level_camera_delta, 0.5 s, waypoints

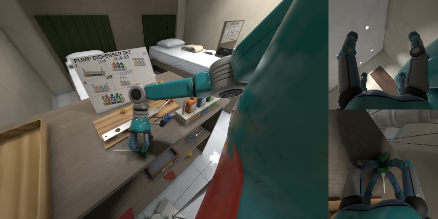R -95 408 228, -3 83 -56, -75 -39 -53, 28, tips 0 -21 121, 21 0 122, 0 20 122, -20 0 122. L -185 -280 -72, 81 -57 -12, -3 17 -98, 126, tips 0 73 123, 73 0 123, 0 -73 123, -73 0 123. Base. Head -52 41. Camera 1212, 0 66 75, 100 0 0

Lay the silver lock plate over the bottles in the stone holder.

R501486510500500500506t500498502i503500501m500503501r496500501 B500500500 E501500
